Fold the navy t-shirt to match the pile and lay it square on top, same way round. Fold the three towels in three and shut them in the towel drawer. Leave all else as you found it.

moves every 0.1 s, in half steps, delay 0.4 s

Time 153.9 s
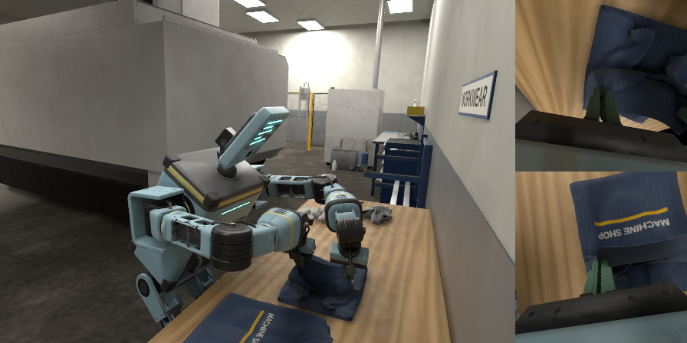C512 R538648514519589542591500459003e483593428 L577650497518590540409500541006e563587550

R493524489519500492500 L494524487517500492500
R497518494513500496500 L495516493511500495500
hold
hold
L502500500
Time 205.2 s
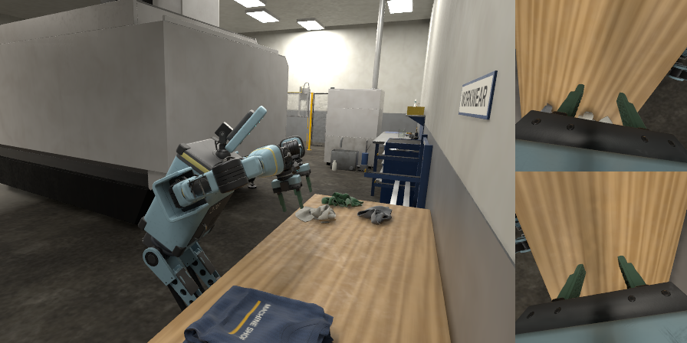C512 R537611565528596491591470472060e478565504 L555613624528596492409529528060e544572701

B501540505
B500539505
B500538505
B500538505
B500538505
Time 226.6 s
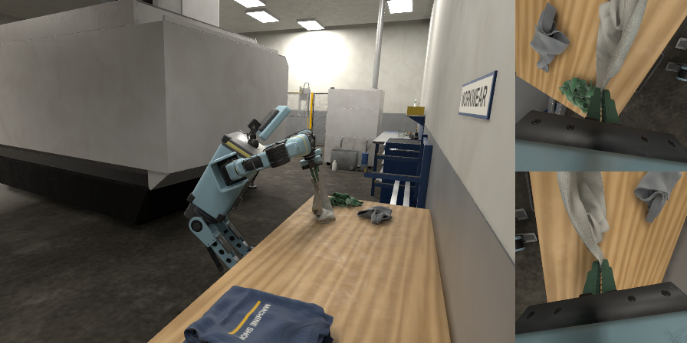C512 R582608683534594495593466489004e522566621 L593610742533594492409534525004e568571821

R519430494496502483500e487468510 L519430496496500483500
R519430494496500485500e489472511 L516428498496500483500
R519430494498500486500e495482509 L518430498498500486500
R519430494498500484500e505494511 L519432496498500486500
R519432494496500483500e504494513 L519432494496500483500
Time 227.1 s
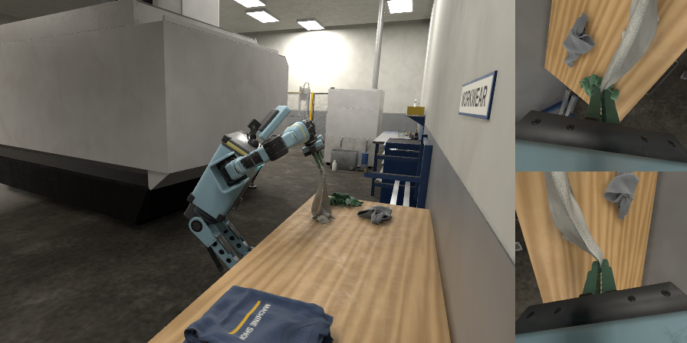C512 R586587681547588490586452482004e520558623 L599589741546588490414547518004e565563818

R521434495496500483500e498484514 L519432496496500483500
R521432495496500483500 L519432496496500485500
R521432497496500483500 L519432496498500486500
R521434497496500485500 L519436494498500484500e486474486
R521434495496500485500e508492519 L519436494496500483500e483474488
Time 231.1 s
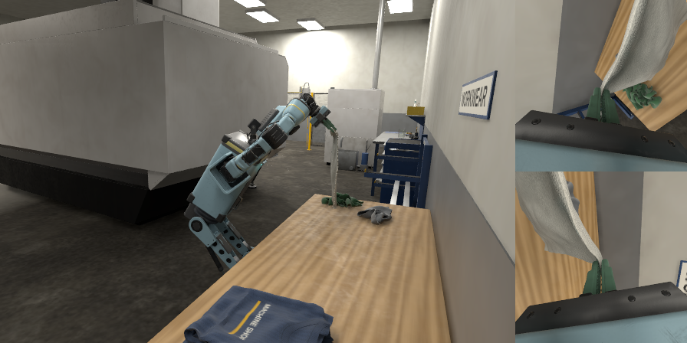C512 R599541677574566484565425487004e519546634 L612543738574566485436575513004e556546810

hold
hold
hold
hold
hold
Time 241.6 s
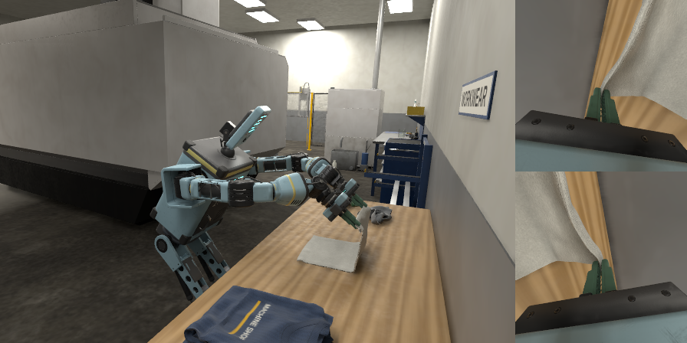C512 R599623546573560468555420475004e485589537 L624624602573560468445580525004e558587693

R534538486 L534540486497500494500
R530536486499500496500 L530536486499500494500
R519522490499500496500 L517520490499500496500
L504506497
hold
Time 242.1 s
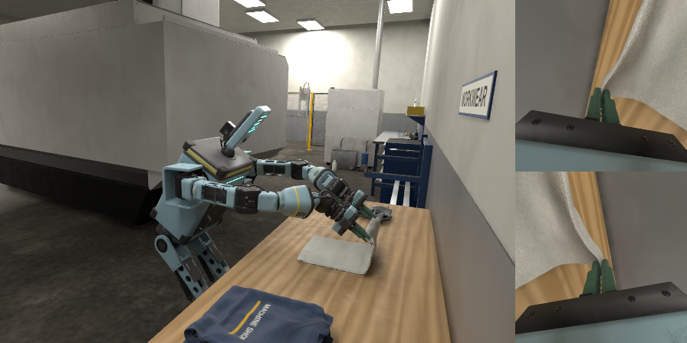C512 R608634542576556466551417477004e491597543 L633635598576556466449583523004e558596685

hold
hold
R500500500
hold
R496506503500500502500 L496506503502500502500
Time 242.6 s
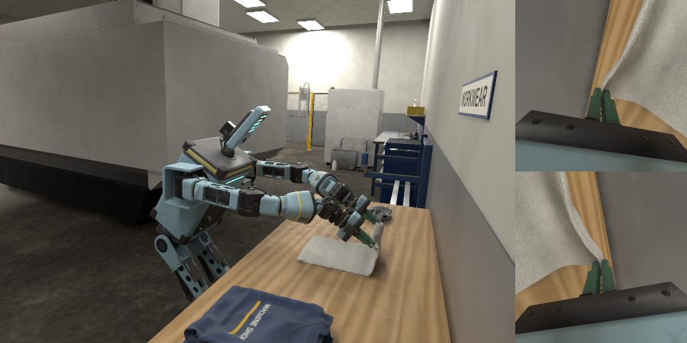C512 R612638540577554466550416478004e494601547 L637639597577554466451584522004e556600681

R487520506503500506500 L489520507503500506500
R481532510505500509500 L483532510505500511500
R481534510505500511500 L479534509505500511500e503502506
R480532512504500513500 L479532509505500511500e501498510
R478530511506500513500 L480532512504500513500
R476532511506500513500 L478534511506500513500
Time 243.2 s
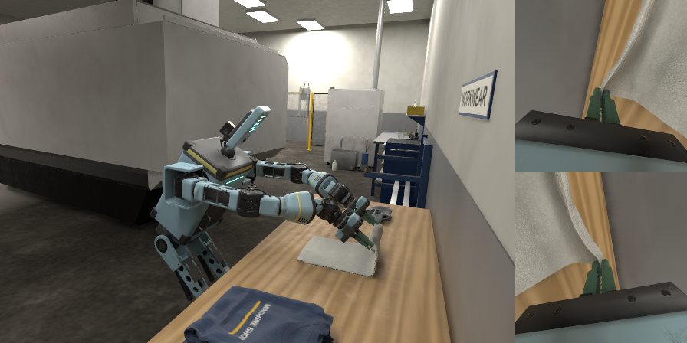C512 R610641541575558467553418477004e493601546 L635642598575557467448582523004e556600682

R478534511506500513500 L478534511506502513500
R476532511504502513500 L476532511506502513500
R476530511504500513500 L476530511506500513500
R476530511506500513500e499500496 L476530511506500513500
R479530509506500513500 L478530511504500513500
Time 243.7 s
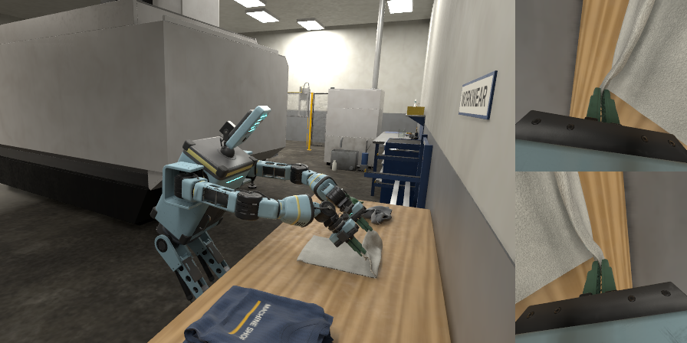C512 R604650544568567470561426473004e492603545 L629651600568567470439574527004e557601684

R480526512506500513500 L480528512504500513500
R480524512505500511500 L483524510505500511500
R483524510503500508500 L483524508505500511500
R483524506503500508500 L483522508505500509500
R485522508505500509500 L485520508505500509500
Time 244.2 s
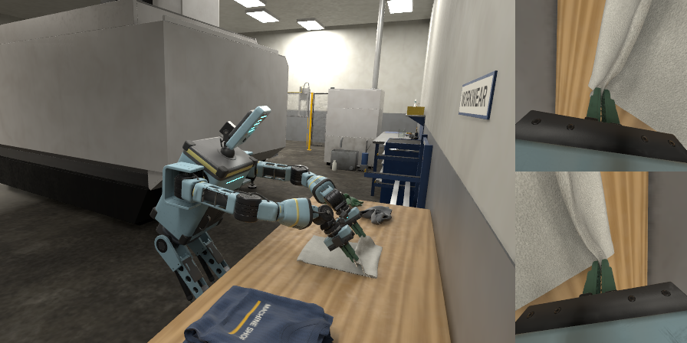C512 R598658547560576474569435469004e491605544 L623659604560575473431566531004e558604686

R485520508505500509500 L485520506503500508500
R489514507503500506500 L489516505503500506500
R496506501501500504500 L496508503501500504500
hold
hold
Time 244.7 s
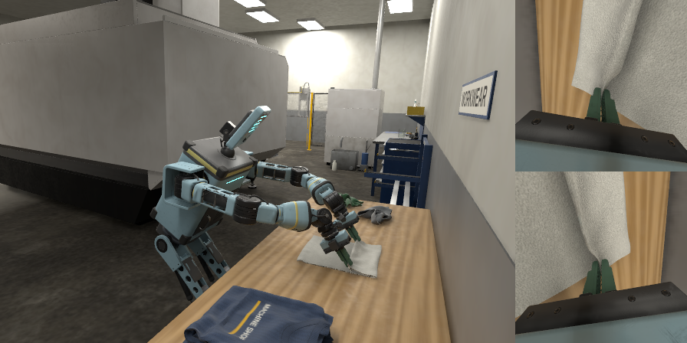C512 R593664549553581476574442467004e490607543 L618665606553581476426558533004e558606687

hold
R498500500
R496500501 L498500502 B501500500
R494500503 L494500501 B503500500
R492500503 L492500503e501492504 B505500500
R490502503 L489502505 B506500501
R485502504 L487500504 B507500501
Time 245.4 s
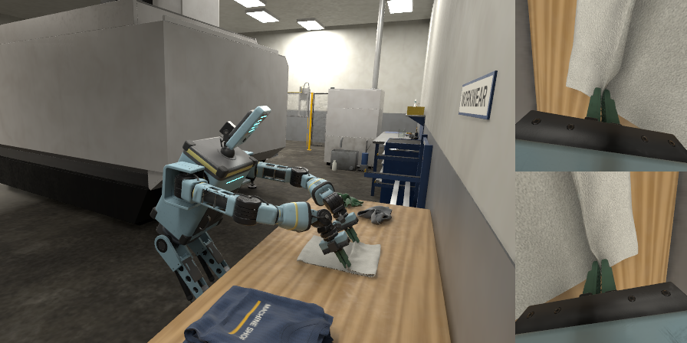C512 R592665550551583477576444467004e490607543 L617667607551583477425556534004e558606687

R483502506 L483502506 B509500501
R481500508 L481500506 B510500500
R479502507 L481502508 B511500500
R477500509 L479500509 B512500501
R475500509 L475500509 B514500501
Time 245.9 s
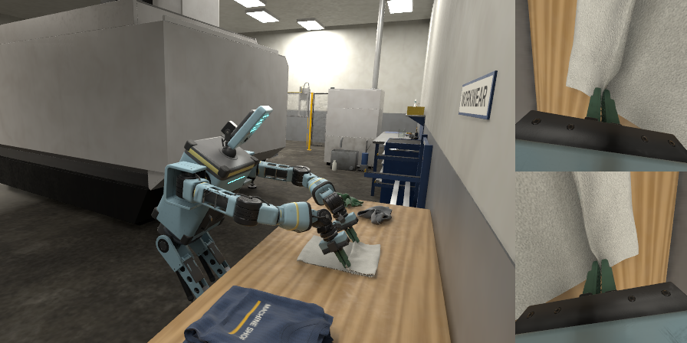C512 R592665550552583477576444467004e491607540 L617667607551583477425556534004e560605688

R473502509500502502500 L475500509 B514500501
R472502511e486492484 L474502511 B515500501
R470500512e486490484 L470500510 B515500501
R468500512 L470500510 B516500501
R468500510 L470500510500500500500 B516500501
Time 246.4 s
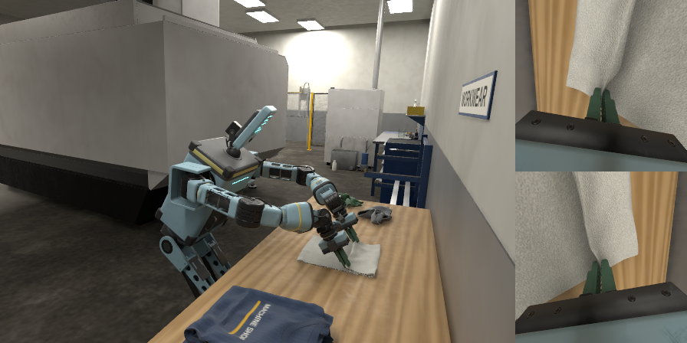C512 R592665550552582477576443467004e494606533 L617667607551583477425556534004e567605690

R468502512502500500500 L470502512e502492516 B517500501
R468502512 L470500512 B517500501
R468502512 L470500510500502500500 B516500501
R468502510 L470502510 B516500501
R468500512500502502500 L470500512 B516500501
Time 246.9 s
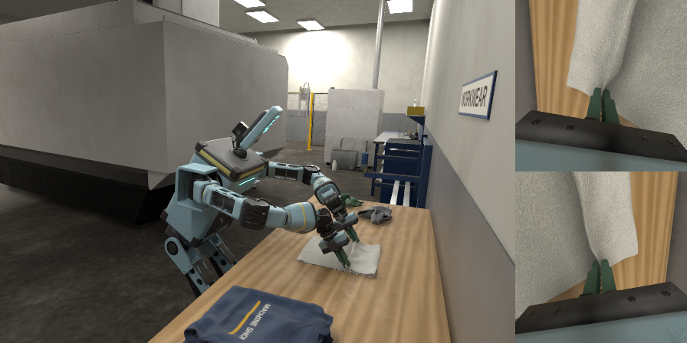C512 R592665550551583477576444467004e498605525 L617667607551583477424556533004e575605692

R470500510 L472500511 B515500501
R472502511 L475502509 B514500501
R474500511 L475500509 B514500501
R475500509 L477500509 B513500501
R477502507e493492493 L479500507 B512500501
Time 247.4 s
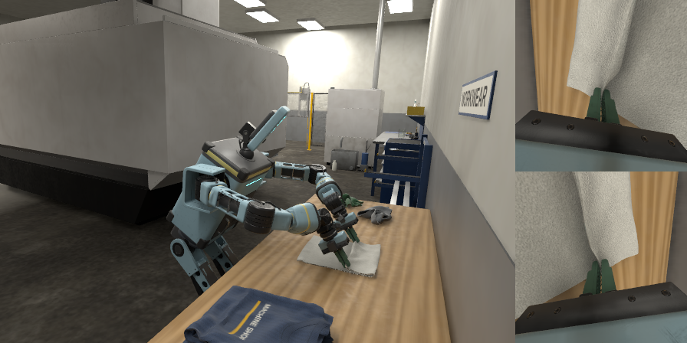C512 R592665550552583477575444466004e503605518 L617667607552582476425557534004e584604693

R479502507 L479500507 B511500500
R483498508 L483500508 B509500500
R485500506 L485502506 B508500501
R487500504 L487500504 B507500501
R490500503 L492500503e500494498 B505500500
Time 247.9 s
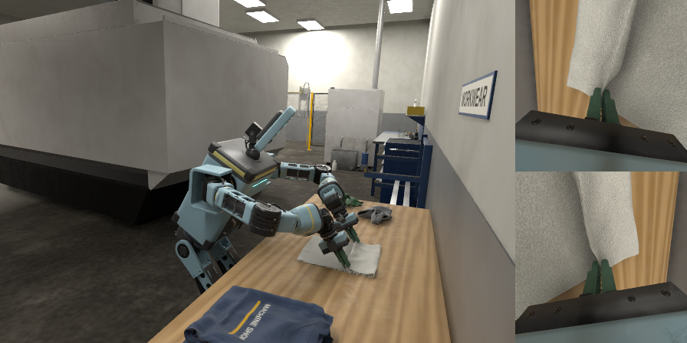C512 R592666550551583477576444467004e507605513 L617667607551583477424556533004e590604694

R494500503 L494500501e500494498 B504500500
R496500501 L494500501e500496500
R498500500
hold
hold
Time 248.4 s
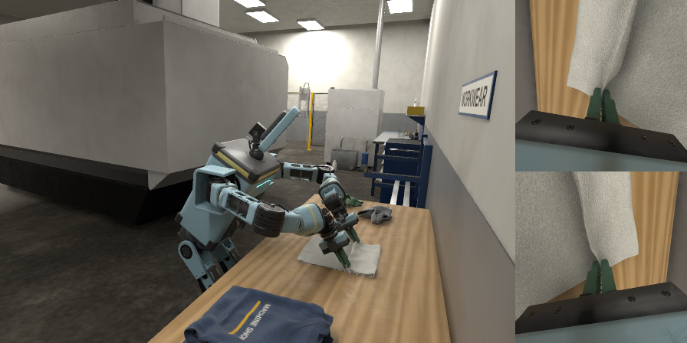C512 R592665550551583477576444467004e510604510 L617667607551583477424556533004e594604693

hold
R500498500502500502500 L500498500502500502500
R502488500504500513500 L502488500506500513500
R504476501509500523500 L504476502511500524500
R506472503513500528500 L504472502513500528500
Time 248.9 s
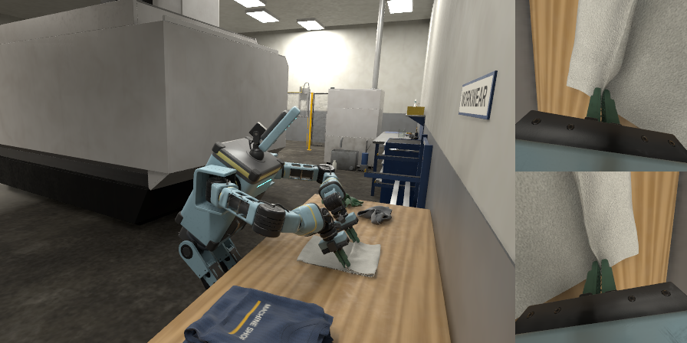C512 R592665550551583477576444467004e510604510 L617667607551583477424556533004e594603693

R504476501515502528500 L502476502512500530500
R504482501515502528500 L500484502512500530500
R502490500512500530500 L500490500512500530500
R502496502512500530500 L500496500514500530500
R500500502514500530500 L498500502514500532500
